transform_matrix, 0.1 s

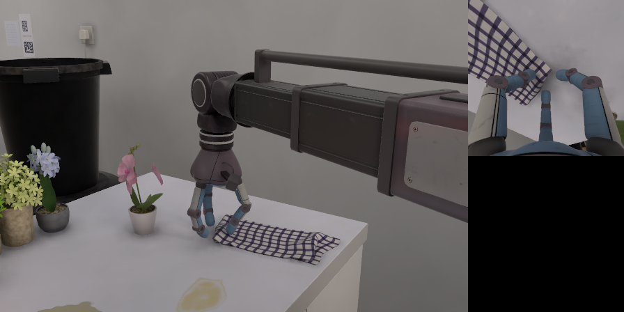R 696 254 1007, 1 3 -100, 36 93 3, 39, tips 0 -28 147, 24 14 147, -24 14 147. Camera -77 369 1367, 94 -18 -28, -19 -98 0
matrix: -0.934 0.358 0.012 0.696 0.359 0.933 0.029 0.254 0.000 0.031 -1.000 1.007; gripper: 0.039; thumb: 0.000 -0.028 0.147; index: 0.024 0.014 0.147; middle: -0.024 0.014 0.147

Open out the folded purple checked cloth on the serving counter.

matrix: -0.934 0.358 0.011 0.697 0.359 0.933 0.029 0.254 0.000 0.031 -1.000 1.006; thumb: 0.000 -0.028 0.146
